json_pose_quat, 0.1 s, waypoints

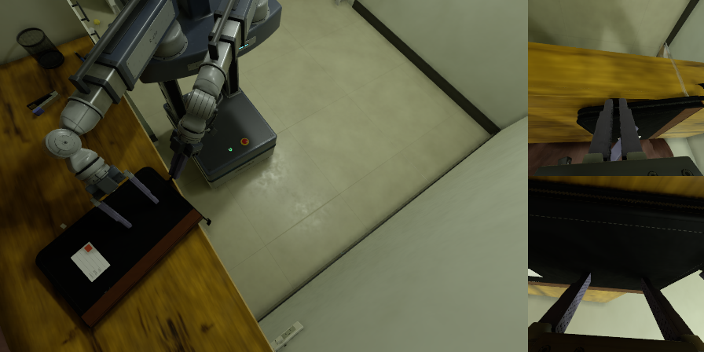R 513 -486 840, 68 18 -71, -25 97 0, 80. L 452 -359 824, 16 -61 -78, 97 25 1, 9. Camera 803 -333 1522, -26 26 -93, 56 83 7
{"right": {"position": [0.513, -0.486, 0.840], "rotation": [0.378, -0.119, 0.917, 0.049], "gripper": 0.080}, "left": {"position": [0.452, -0.359, 0.824], "rotation": [0.266, 0.577, 0.746, -0.201], "gripper": 0.009}}

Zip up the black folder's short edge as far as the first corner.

{"right": {"position": [0.514, -0.485, 0.837]}, "left": {"position": [0.413, -0.371, 0.824], "rotation": [0.248, 0.583, 0.749, -0.194], "gripper": 0.008}}
